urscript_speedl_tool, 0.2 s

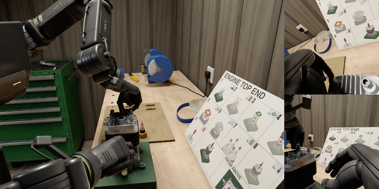R -73 287 399, -4 63 78, 87 -36 34, 11, tips 13 27 105, 18 51 105, 3 51 105, -10 52 102, -23 53 92. L -44 274 577, 0 100 0, -74 0 -68, 4, tips 14 -26 90, 15 -48 92, 5 -36 62, -9 -33 56, -18 -32 50. Base. Camera 462, -1 35 94, 100 4 0

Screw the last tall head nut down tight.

speedl(in_tool([0.000, 0.000, 0.000, 0.00, 0.00, 0.00]), a=5) # right
rq_move(221) # right
set_thumb([0.000, 0.000, 0.000]) # right
set_index([0.000, 0.000, 0.000]) # right
set_middle([0.000, 0.000, 0.000]) # right
set_ring([0.000, 0.000, 0.000]) # right
set_little([0.000, 0.000, 0.000]) # right
speedl(in_tool([0.003, -0.002, -0.003, 0.00, 0.00, 0.90]), a=5) # left
rq_move(251) # left
set_thumb([0.000, 0.000, 0.000]) # left
set_index([0.002, 0.012, -0.004]) # left
set_middle([0.000, 0.000, 0.000]) # left
set_ring([0.000, 0.000, 0.000]) # left
set_little([0.000, 0.000, 0.000]) # left
set_base([0.000, 0.000, 0.00])
